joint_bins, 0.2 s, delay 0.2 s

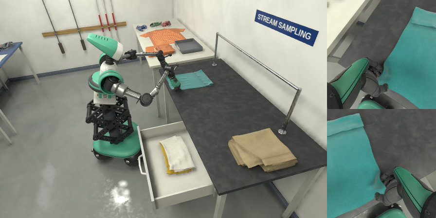R joints 72 26 -41 89 47 -103 96, 622 -110 841, -8 55 -83, 57 -66 -49, 30, tips 15 24 124, 21 69 125, 4 70 125, -13 69 122, -27 71 109. L joints 91 42 -70 91 68 -87 107, 621 138 841, -5 -55 -83, -54 -68 49, 30, tips 15 -24 124, 21 -69 126, 4 -69 125, -13 -70 122, -28 -72 109. Torso joints 141. Base. Camera 210 -1626 1830, 15 77 -62, 97 -24 -7

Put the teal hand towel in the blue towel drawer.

126 133 131 130 130 128 125 80 128 128 128 128 128 128 128 128 128 128 128 128 128 128 128 127 134 130 130 130 128 124 80 128 128 128 128 128 128 128 128 128 128 128 128 128 128 128 128 128 128 128
